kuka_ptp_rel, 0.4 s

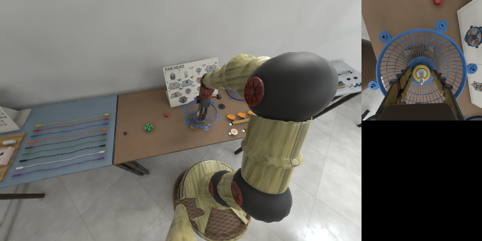R joints 3 -4 31 107 0 45 -89, 484 -24 107, 1 0 -100, 100 -8 1, 61. Torso joints 113. Base. Camera 43 181 789, 51 -8 -86, -15 -99 0

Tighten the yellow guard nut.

PTP_REL {A1 0.08, A2 0.16, A3 0.02, A4 -0.17, A5 0.14, A6 0.20, A7 -17.10}
